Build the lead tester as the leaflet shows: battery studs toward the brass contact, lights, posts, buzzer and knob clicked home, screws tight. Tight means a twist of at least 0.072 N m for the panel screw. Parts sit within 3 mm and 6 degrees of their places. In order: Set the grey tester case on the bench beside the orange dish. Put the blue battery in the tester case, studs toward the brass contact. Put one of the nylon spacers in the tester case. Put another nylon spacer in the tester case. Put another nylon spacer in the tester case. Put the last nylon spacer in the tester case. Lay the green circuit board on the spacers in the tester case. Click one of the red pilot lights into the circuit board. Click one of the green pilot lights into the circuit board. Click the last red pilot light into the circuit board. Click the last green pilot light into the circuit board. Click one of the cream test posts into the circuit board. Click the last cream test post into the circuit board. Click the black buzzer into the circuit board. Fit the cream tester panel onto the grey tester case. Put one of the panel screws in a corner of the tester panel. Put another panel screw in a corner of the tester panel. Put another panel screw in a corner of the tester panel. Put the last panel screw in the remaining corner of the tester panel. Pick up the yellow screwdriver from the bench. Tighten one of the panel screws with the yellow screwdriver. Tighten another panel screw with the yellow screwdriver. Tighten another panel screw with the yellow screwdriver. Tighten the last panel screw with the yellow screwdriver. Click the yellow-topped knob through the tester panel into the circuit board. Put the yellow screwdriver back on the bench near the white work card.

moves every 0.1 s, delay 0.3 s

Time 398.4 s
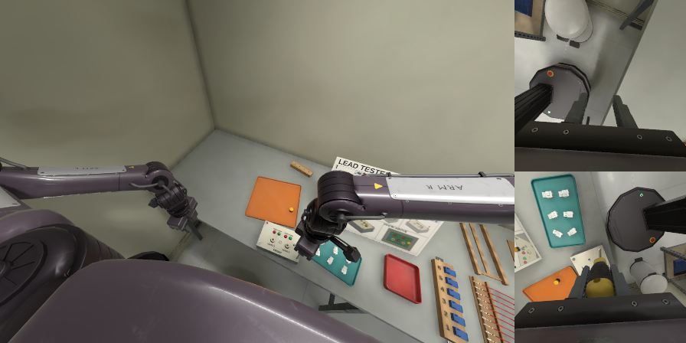C551 R537643289501600499430500429033e602546272 L435668317500600500523500597043e381557286 E520550

hold
hold
R501496499
R501494499500496501500
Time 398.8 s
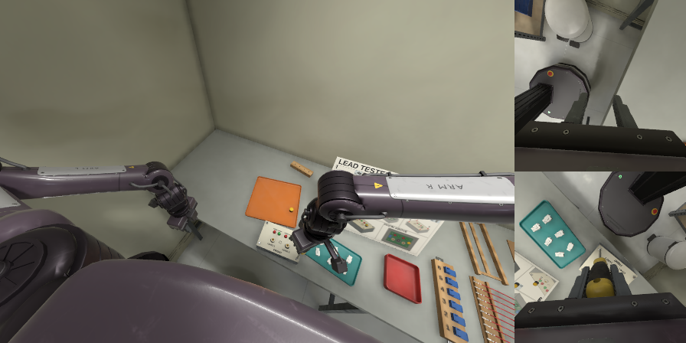C551 R537643289501600499408500461033e602545272 L435668317500600500523500597043e381557286 E520550

R500494499500476500500e497490501
R500497498500455500500e493487503
R500499499501446500500
R501499499501445500500
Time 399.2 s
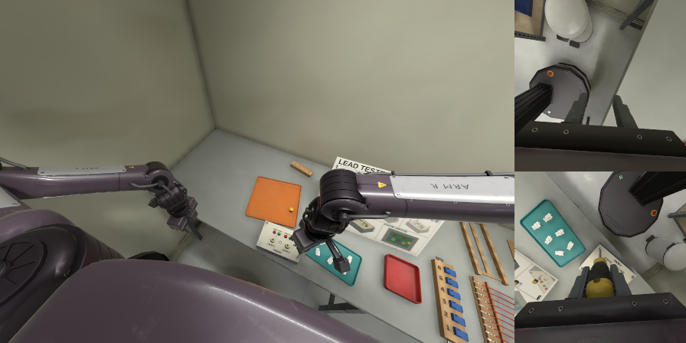C551 R537642289500600499411499454033e602544271 L435668317500600500523500597043e381557286 E520550

R501499499500445500500e494487502
R501499498500444500500
R501499499501445500500
R500500499500445500500e494488501
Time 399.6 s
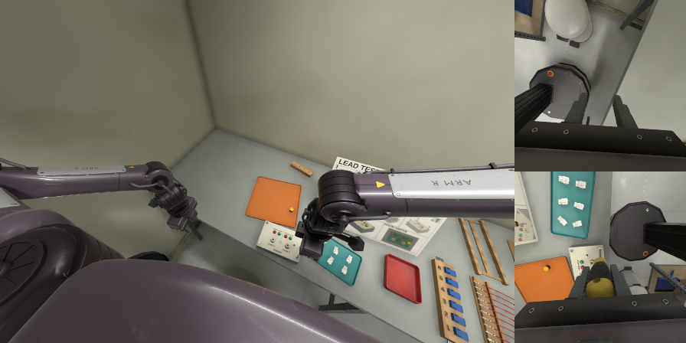C551 R537641289501600499473500404033e600539272 L435668317500600500523500597043e381557286 E520550

R501500499500444500500
R500499499500444501500e494487500
R500499498500445501500
R501499499501445500500
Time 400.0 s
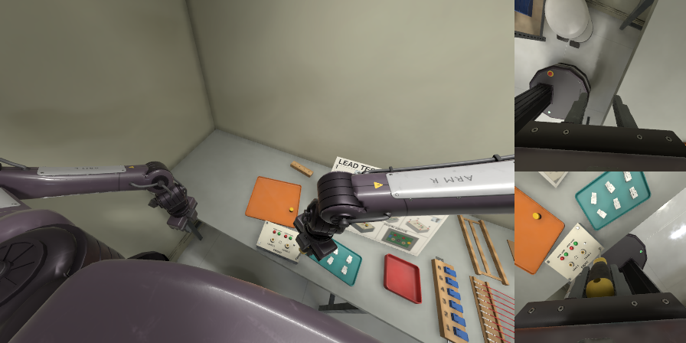C551 R537641289502600500556499417033e597534272 L435668317500600500523500597043e381557286 E520550

R501499499501445500500e492487499
R500499499500445500500
R500499498500444500500
R500499499500444501500e492487499
